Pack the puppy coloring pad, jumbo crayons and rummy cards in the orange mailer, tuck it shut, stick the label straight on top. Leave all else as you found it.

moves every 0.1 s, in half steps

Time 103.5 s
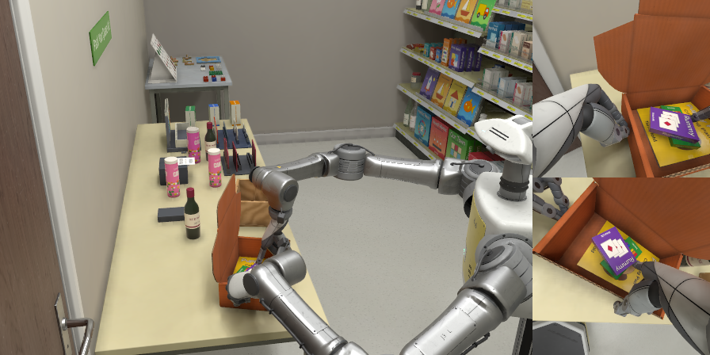C524 R517710581557582492422557526040t518546633i523656604m507547574r489544566e565659644 L487709541508582557600494494000t517457634i518444636m507453573r489455565e557690442

R508486519t496472501i493446531 L502492496t497518500i498482501m500500506r500501505
R512474523t496477500i496457519 L501484486502500502500t497520500i499479500m500500506r500501505
R508448519t498485500i500482503m500500501 L501474474504502502500i499484499m500500502r500500504
R505424515i500491501 L501468466506504501500t499506500m500500502
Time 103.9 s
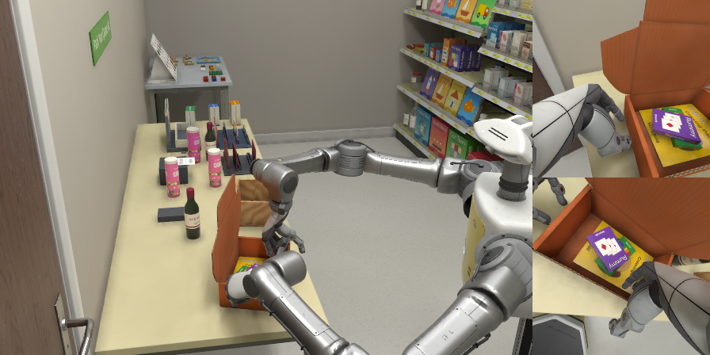C524 R517704585558581492422558525043t513515634i516601635m507547580r489543572e566656647 L487706538508581558600495494022t514476634i517424636m507453579r489456571e558689440

R504414520498500504500t500500499i500490500e511440511 L500466462506504501500
R502416538493504511500t501505500i500489500e525440537 L498466462506504501500e513502487
R504422559490508519500t501508500i500489500 L493464465506502503500t500499500i499500500e509502491
R505434575486510525500t501508500i500489500 L489464471506502503500e505498494
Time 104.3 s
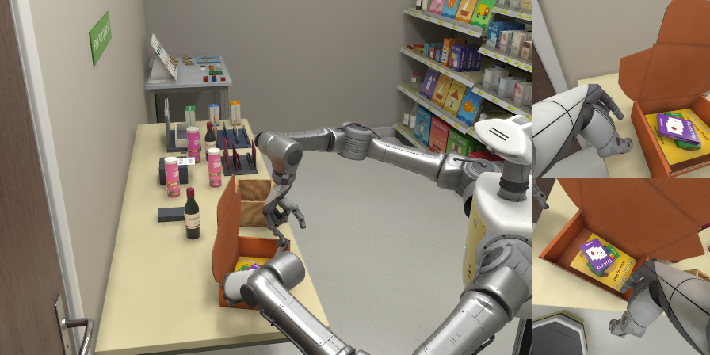C524 R517687592551585487419553525034t513518634i516588635m507547580r489543572e571644655 L486699530509579561600496491024t514477634i516421635m507453581r489456571e562688436

R502442581483512529500t501507500i500489500 L484462474506504501500i500501500
R502446583483512530500t501506500i500489500 L482464476506504501500
R496448580485512531500t501505500i500495500 L480464480506504501500
R486450577485512531500t500501500i500496500 L477466484506502501500
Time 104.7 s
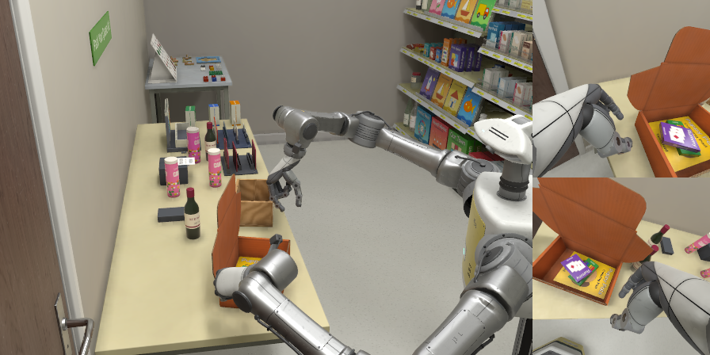C524 R516676608530592474411537527020t514525634i517576636m507547580r489543572e584642674 L482692525510576564599497488023t514477634i516421635m507453581r489456571e562686435

R475456574483512529500t500502500 L475466488506502503500i500501500
R465462573483512529500t500503499i500494499m500500499r500500499 L473468491506502503500
R453466570483512530500t500500501i500499500m500501500 L473468493504502502500
R441470565485512531500t500502500i500498500 L473470493504502500500
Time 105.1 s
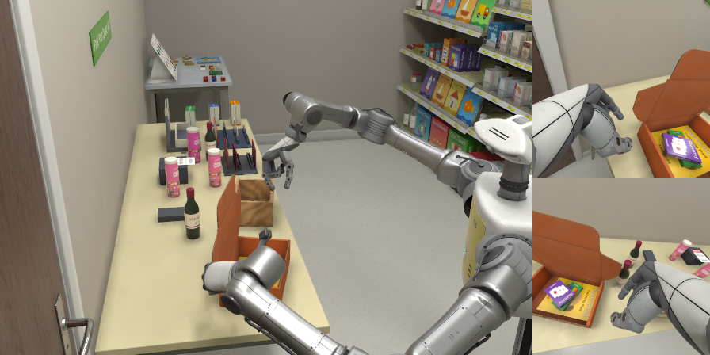C524 R508667622507592461407521531016t515528634i517572635m507547580r489543571e594644684 L476685523510573567599498486023t514477634i517422635m507453581r489456571e559685438

R433478552485512529500t501507499i501493499m500500498r500500498 L472470495504502500500
R428488535485512529500t500501500i499500500m500499500r500500501 L470472497506502501500
R428498515488510525500i499502500m500500501r500500501 L472474503
R434508496490508519500 L475480514502500502500
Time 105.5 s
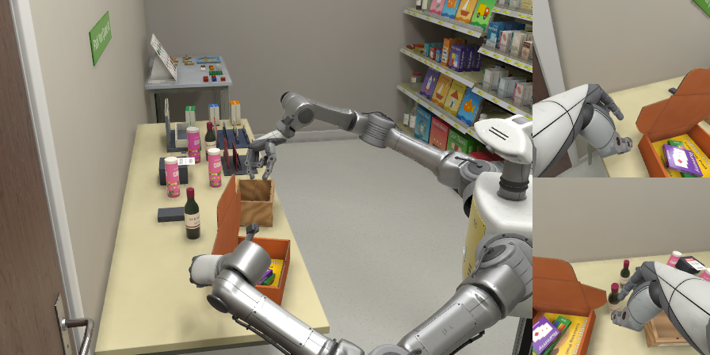C524 R492664630487587452407506537013t515530634i516571635m507547580r489543571e594648686 L469680523512571569599499485023t514477634i517422635m507453581r489456571e554683443

R445512485492506515500 L480486520502500502500
R460512482495504512500t500499500 L484492523
R477506486 L490496517
R493502491500502504500
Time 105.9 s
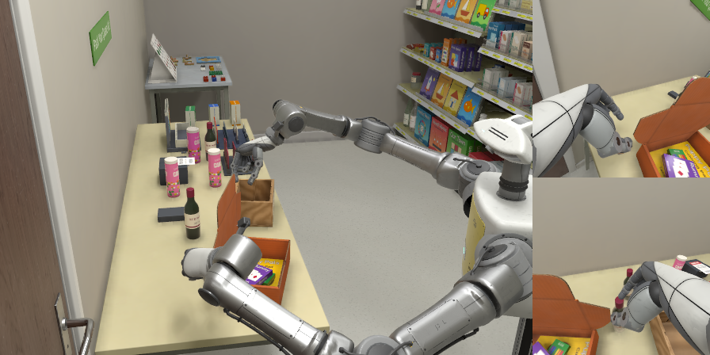C524 R482666628479584450408501539017t515528634i516573635m507547581r489543571e590651682 L465678527511571570599499484023t514477634i517422635m507453581r489456571e551682447

hold
hold
R502500500
hold
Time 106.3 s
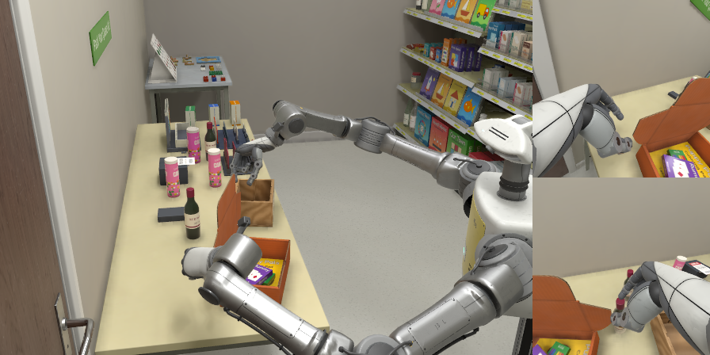C524 R482666627478584450408500540017t515528634i516573635m507547581r489543571e590651682 L465678527511571570599500485023t514477634i517422635m507453581r489456571e551682447

hold
hold
R502500498
hold
hold
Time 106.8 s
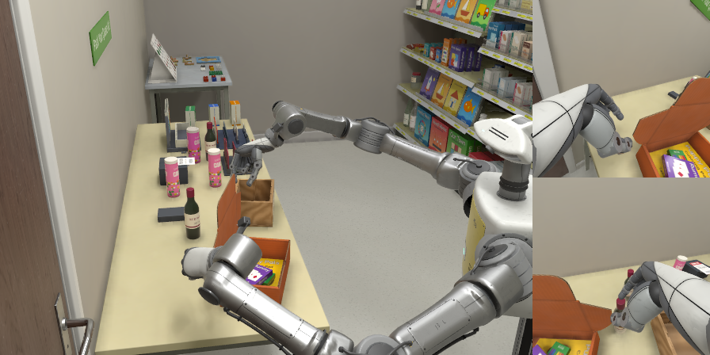C524 R482667627478584450408500540017t515528634i516573635m507547581r489543571e590652682 L465678527511571570599500485023t514477634i517422635m507453581r489456571e551682447

hold
R501508490t500502500i500499500 L505496515i500502500
R500520478 L509496531t501496501i500505500
R497530470t501507499i501494499m500500499r500500499 L510498543
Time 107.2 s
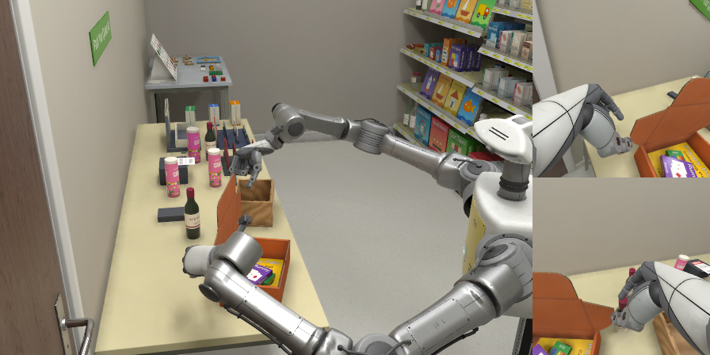C524 R481669625478584450408500540015t515529634i516573635m507547581r489543571e589652682 L466678530511571570599500485022t514476634i517424636m507453581r489456571e550682448

R495530465t500501500i500499500r500501500 L511498547i500505500
R497528466500498498500t500501500r500500501 L510496543t501495500i500505500
R499524474t500507498i500494498m500500499r500500499 L511496535t500496499i500503499m500500499
R502514484t500501500i499500500m500500501r500499500 L508496521t501489498i501509498m500500497r500500498
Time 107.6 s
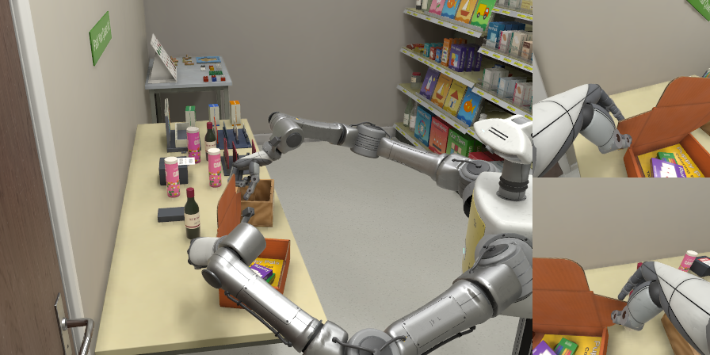C524 R480675618479584450408501539010t516532634i517570635m507547580r489544572e586655679 L467678538511571570599500485013t515470634i517430635m507453580r489456571e548681451

Rt500502500i500498500m500499500 Lt500498500i499501500m499500500r500501500
Rt500506499i501494499m500500498r500500498 Lt500496499i500504499m499500500r500500499
Rt500498501i500501501m499500500r500501500 L502498500t499503501i499497501m500500502r500500501
Ri499502501m500500501r500500501
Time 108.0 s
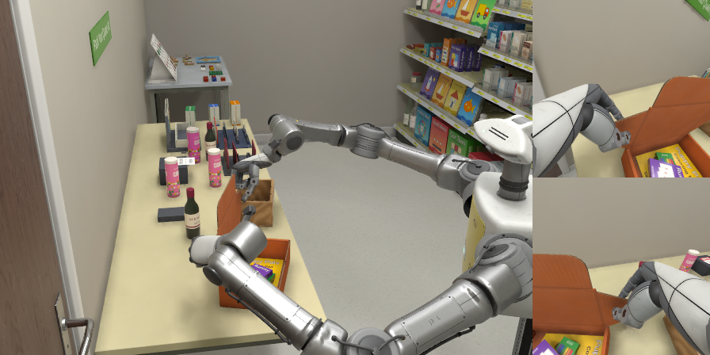C524 R480676617479584450408501539003t516537633i517565634m507547578r489543570e586655679 L468678539511571570599500485006t516466634i517433634m506453580r489456571e548681451

Ri499504501m500500502
hold
R504496502t500499500
hold
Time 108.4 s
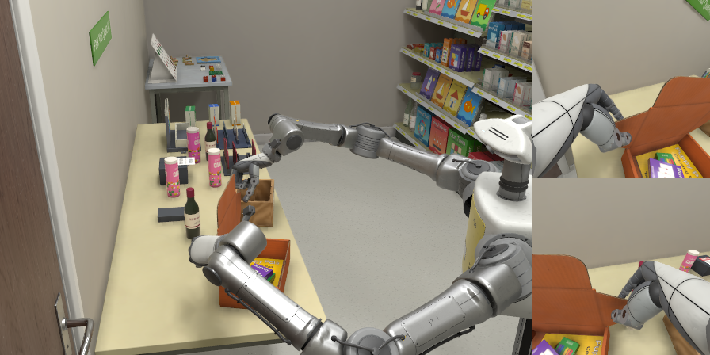C524 R480676618479584450408501539010t515532635i516569635m507547580r489543572e586655679 L468678540511571570599500485010t515468634i516431635m507453580r489456571e548681452

R502496500
hold
hold
R502500500500500502500t501504500i500497500 Lt501496500i500503500
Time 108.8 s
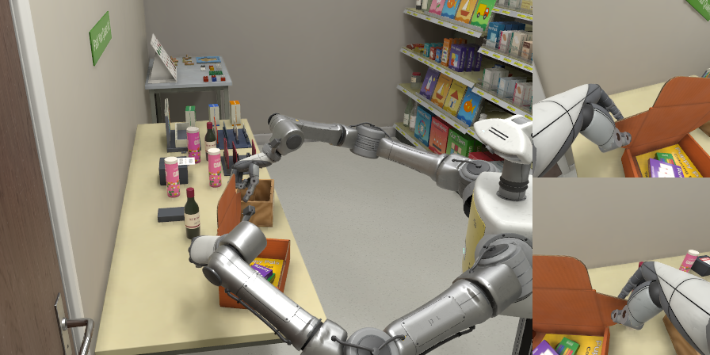C524 R480675617479584450408500539010t515532635i516569635m507547580r489543572e586655679 L468678539511571570599500485010t515468634i516431635m507453580r489456571e548681452

R502502500t501506500i501496500 L504500500500500502500t501494500i500505500
Ri501496500
Rt501505500i501496500 Lt501495500i501505500
Rt501505500i500496500 Lt501495500i501505500
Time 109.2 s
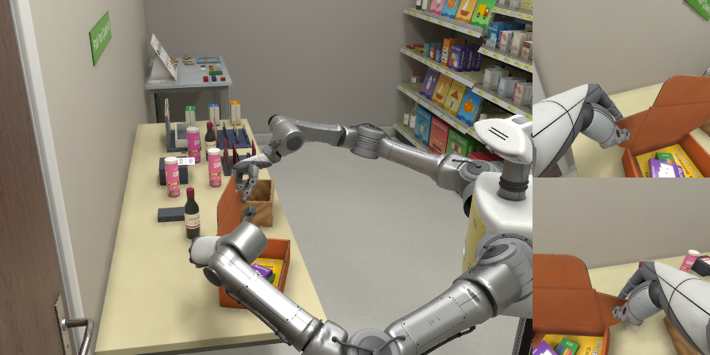C524 R480676617479584450408500539001t517539635i517564635m507547580r489543572e586655679 L468678539511571570599500485000t517461634i517437636m507453580r489456571e548681451

R504498498500502500500t501505500i500496500 L504498500500498500500i501505500
R511498495498510502500t501505500i500496500 L514498501500488500500t501496500i501505500
R521498492496518504500t501505500i501496500 L526498503500476500500t501496500i501505500
R529498489493522505500i501495500 L534496505500468502500i500501500
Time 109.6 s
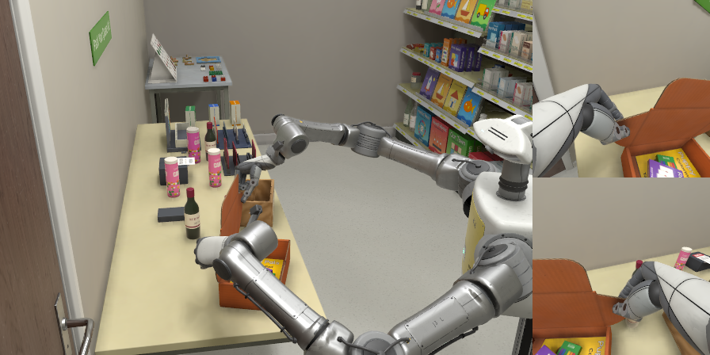C524 R482676616473582450412499547000t517543635i518561636m507547580r489543572e587654680 L470678540502571571600500496000t517457635i518440636m507453580r489456571e550681448

R532498485493526505500t500503499i500497499r500500499 L537496508500464502500t500497499i500505498m500500499r500500499e512490479
R530500481491528505500t501506497i501492497m500500498r500501498 L537498514500462500500t500493497i501510496m500500497r500500497e505486488
R528502477491528505500t501510496i502488495m500500496r500500497 L536500518500462500500t501490496i502512495m500500496e498482498
R527504472491526507500t500510496i502487495r500500497 L536500522500462500500t501489496r500500497e491486509
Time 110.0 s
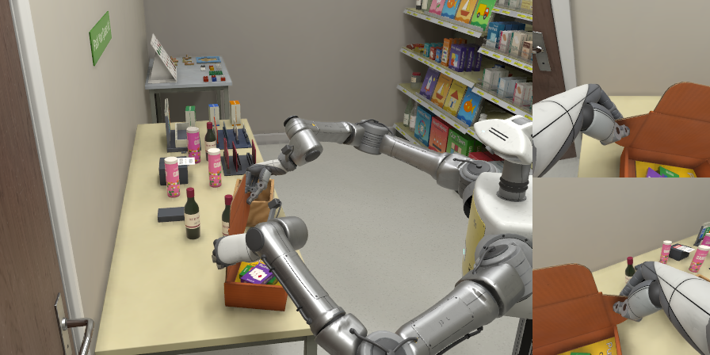C524 R487676613459578453423499564000t518547633i517562636m507547577r489543569e589652682 L477679541482570569597501524000t517456634i518441635m507452577r489456569e553677443

R525502466491526507500t500507498i502486495m500500497r500500497 L535500530500462500500t501489496i502511496m500500497r500500497
R524504460491526507500t499505498i502486495m500500497r500500497 L533500535500462500500t501491497i502512496m500500497r500500497
R520506458491526507500t499503499m500500497r500500497 L530502539500462500500t500492498m500500497r500500497
R516510457493526507500t499503499m500500497r500500497 L526502539500462500500t500492497m500500497r500499497
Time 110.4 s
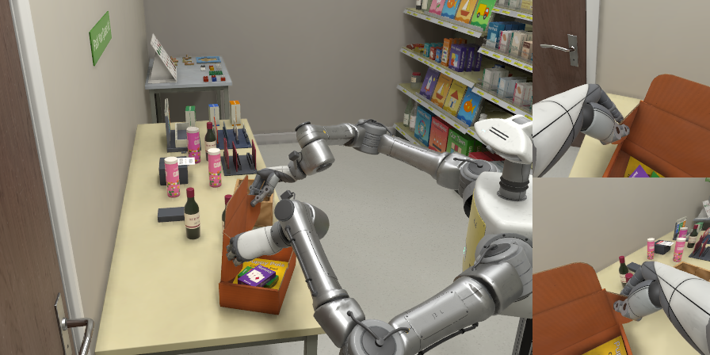C524 R491676608445572458438498578000t518549633i517564636m507547572r489543566e587651679 L482679546463570562586501551000t518455634i517437637m507452573r489456565e549675449

R512512455493526505500t499503499m500500497r500501497 L526504541500464500500t500492497i503516495m500500497r500499497
R510510455496522504500t500506498m500500497r500501497 L524506541500470500500t500493497m500500497r500499497
R508510461498518504500t500507497m500500497r500501497 L520508538500476498500t500492497m500500497r500499497e470490561
R503508470498510502500t500507497m500501498 L511508529500488498500e482490540
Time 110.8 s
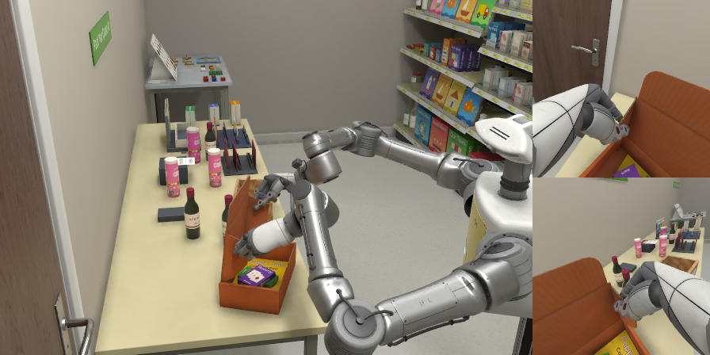C524 R493677603436569467452498588000t518549633i516567637m507548569r489545562e581650672 L485679550449569551572502570000t518454633i516432638m507452570r489455561e542673460

Rt500506498m500501498r500501498 L506506521500498498500t501492497m500499497r500499499
Rt500505498
hold
hold
R502512476 L508512519
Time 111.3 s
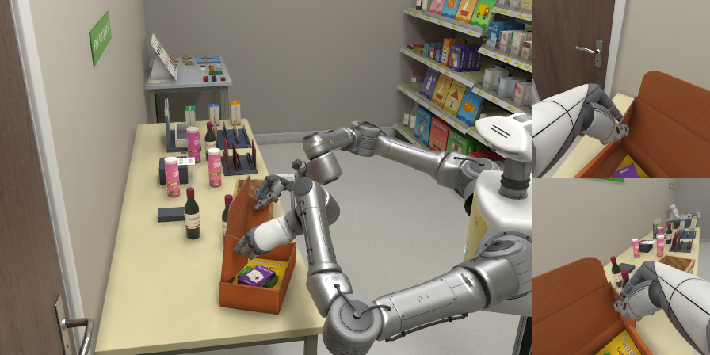C524 R493677603436569468454498589000t518549633i516568637m507549568r489545560e580650671 L485679551448569550570502571000t518453633i516431638m507451568r489454561e541671463

R507518469 L516518526e497500508
R510524463498494500500 L517522530502508500500e497494510
R507526465 L513524527e497496508
R501524468 L508520521
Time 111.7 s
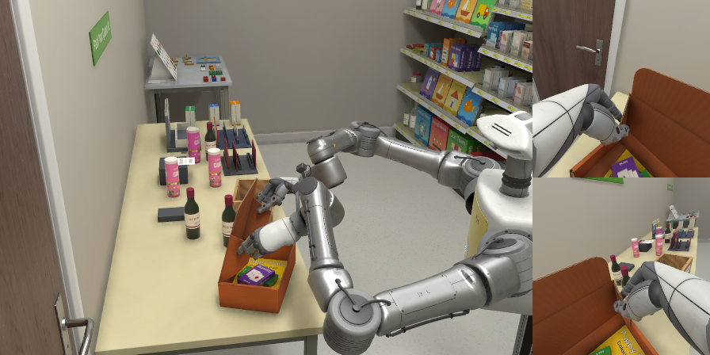C524 R496678600434568468454497589000t518548633i515573638m507549568r489545560e578650669 L488681553446568549570503571000t518455633i515426639m507451567r489454561e541669464

R494518475498492498500
hold
hold
hold
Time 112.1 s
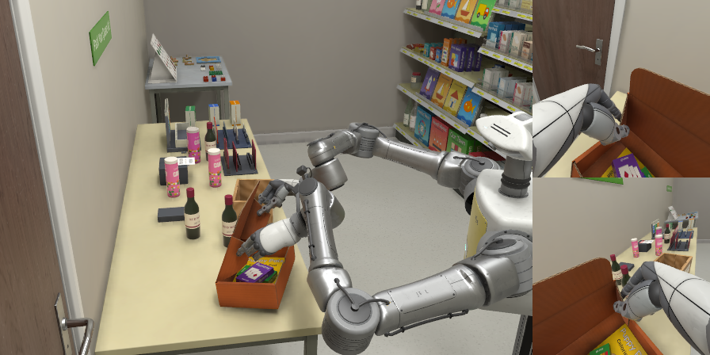C524 R496679600434568469455497589000t518548633i515574638m507549568r489545560e578650669 L488682554446568549570504571001t518455634i515425639m507451567r489454561e541669464

R504520478 L511516511e501502494
R514530477 L519524508e503498488
R520538480 L526530505e505496486
R520538482498492498500 L524530502502508498500e507500489
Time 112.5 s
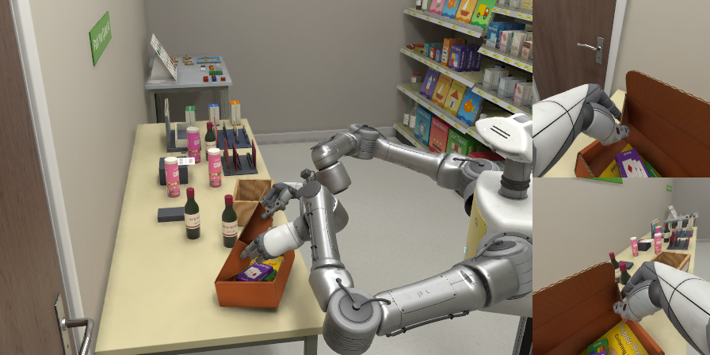C524 R499682599434568469454497589000t518546633i515574638m507549568r489545560e579652670 L491685553447568550570503571002t518456634i515425639m507451567r489454561e541668462

R521544486498492498500 L524536500
R521542490 L522534498
R520542496t501510497i504477494r500501500 L520534496500506498500
R518540502498494498500 L519532494
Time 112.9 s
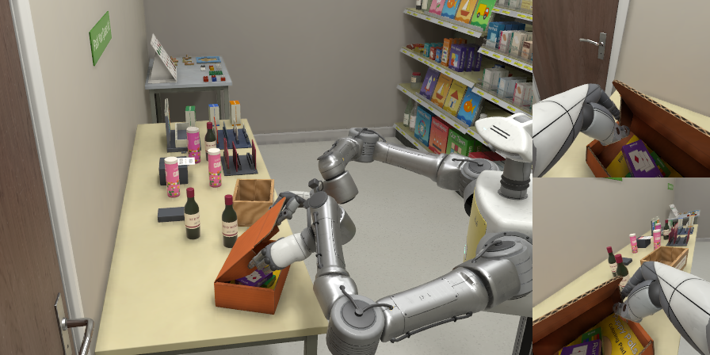C524 R504689598434568468453496588000t518544634i516569637m507548567r489546560e579656671 L495692552447568551571503570000t517456634i516429638m507451567r489454561e543670459

R515538508t501511497i503481495 L515532487
R515538512498496500500 L514530483t501489496i503522493
R515536513 L510526483500504500500t501488496
R511530513 L508522485t501487496i502518495
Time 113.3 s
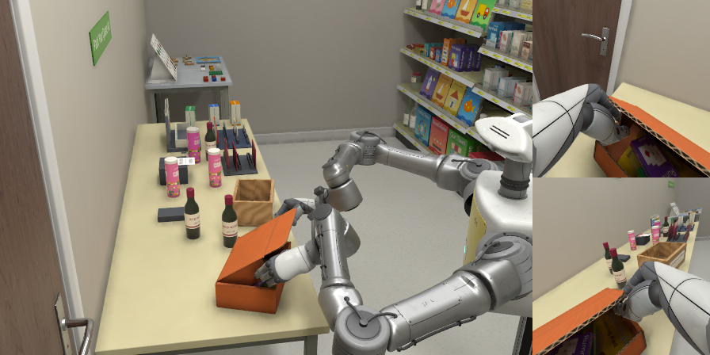C524 R507695600434567466452496588000t517544634i517565637m507548567r489546560e582659675 L497698548447567552572503569000t517457634i517435637m507451567r489454561e545673455

R507520511t502512496i502486496 L505512490
hold
Lt502488496
hold
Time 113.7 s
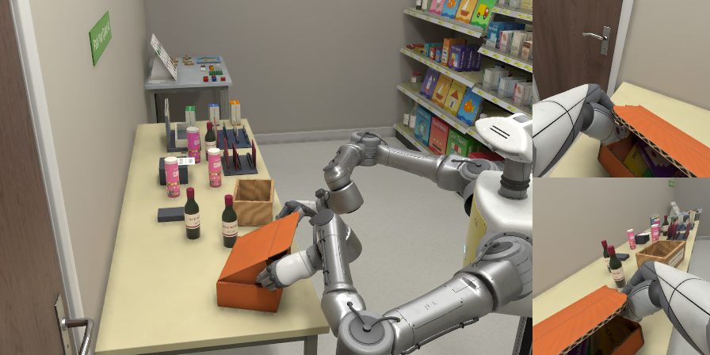C524 R508697601434567466452496588000t517543634i517564637m507548567r489546560e583660676 L498699546447567552572504569000t517457634i517437637m507451567r489454561e546674453

hold
Rt502509497i501491497 Lt502489496i502513496
Rt500503499i500497499 Lt502490497i502512496
Rt500499500i500501500 Lt502491497i502511497
Lt502491497i501510497m500500501
R502504502i500501500 Lt502492497i501509497
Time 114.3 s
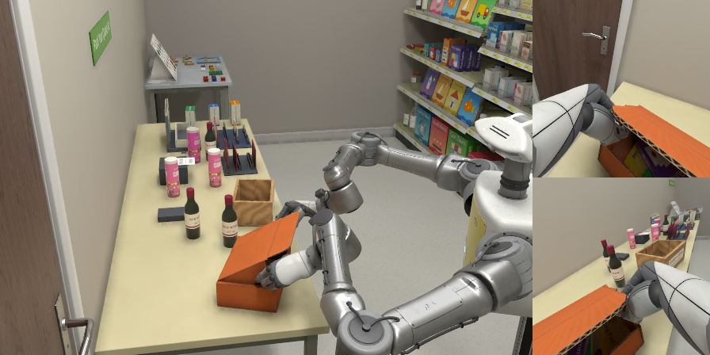C524 R508697602434567466452497587000t517541635i517566637m507549568r489546560e583660676 L498700547447567552572504569000t517457634i517437637m507451568r489454561e546674453

Rt500500499i500501500 Lt502492498m500501502r500500501
Rt500498500i500503500 Lt502493498
Rt499492499i499506499m500499503r500499503 Lt502493498
Rt498487500i499508499m500499505r500498506 Lt502493498m500500501r500500501
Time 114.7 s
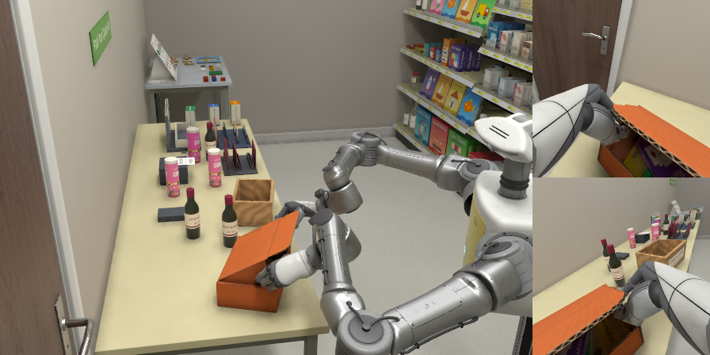C524 R508698602435567466451497587006t516537634i516570636m507548569r489546562e583660676 L498699547447567552572503569000t517457634i517436637m507452569r489454561e546674453

Rt498486499i500508499m500499509r500497507 Lt502493498m500500501
Rt498489500i500508500r500498507 Lt502493498r500501501
Rt498490500i500508500m500500503r500499505 Lt502493498m500500501
Rt499491500i500509500m499500502 Lt502493498
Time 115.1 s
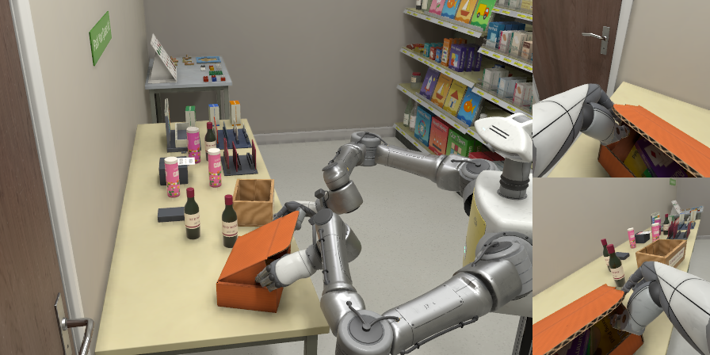C524 R508698602435567466451497587025t514522634i516580636m507547576r489543570e583660676 L498699547448567552572503569000t517457634i517436637m507452571r489455563e546674453

Rt499492500i500507500m499500504
Rr500500501
hold
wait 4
R504498500
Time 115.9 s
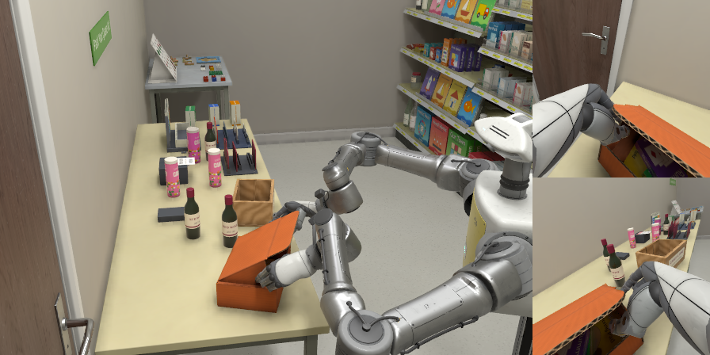C524 R508698602435567466451497587034t513516634i516586636m506547580r489543571e583660676 L498699547448568552572503569000t517457634i517436637m507452571r489455563e546674453

R518498498
R535496495
R551494493
R559492498
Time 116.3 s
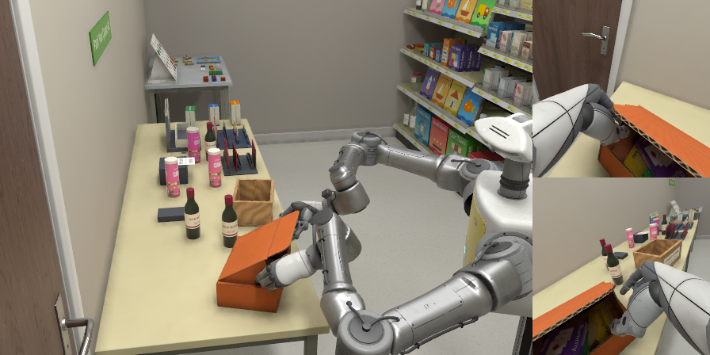C524 R514697601435567466451497587034t513516634i516586636m506547580r489543571e584660677 L498699547448568552572503569000t517457634i517436637m507452571r489455563e546674453

R552488525
R539480558
R525468577500494496500
R513454574501486492500
